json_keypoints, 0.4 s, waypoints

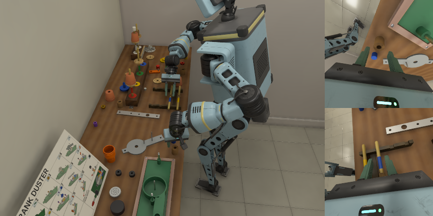R 304 192 885, -29 65 -71, 91 41 0, 33. L 82 530 890, 16 -20 -97, 78 63 0, 52. Base. Camera -331 1301 1877, 40 -64 -65, -86 -51 -2
{"right": {"points": [339.0, 114.9, 969.4, 280.0, 181.6, 884.6, 328.5, 203.2, 884.5]}, "left": {"points": [62.9, 554.2, 1006.0, 110.2, 552.2, 890.1, 54.5, 507.3, 890.2]}, "base": [0.0, 0.0, 0.000]}

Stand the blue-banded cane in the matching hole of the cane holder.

{"right": {"points": [339.0, 113.6, 930.4, 279.6, 180.1, 845.6, 328.7, 202.0, 845.5]}, "left": {"points": [63.1, 554.2, 1006.0, 110.3, 552.1, 890.1, 54.7, 507.2, 890.3]}, "base": [0.1, 0.2, 0.000]}
